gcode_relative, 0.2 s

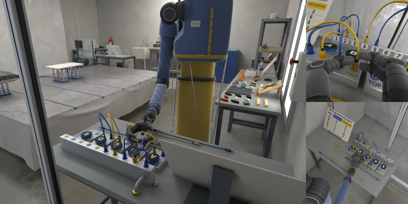R 758 -341 61, 99 -10 -9, -9 -98 15, 11, tips 0 -19 159, 15 13 159, -15 16 160. Base. Camera 1641 -108 605, -93 -15 -34, -16 99 0

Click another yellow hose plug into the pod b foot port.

G91 G1 X0.0 Y0.0 Z0.0 A0.0 B0.0 C0.0 S26.8
M100 (thumb) 0.0 0.3 -1.5
M100 (index) 0.0 5.1 0.8
M100 (middle) 0.0 1.3 0.1
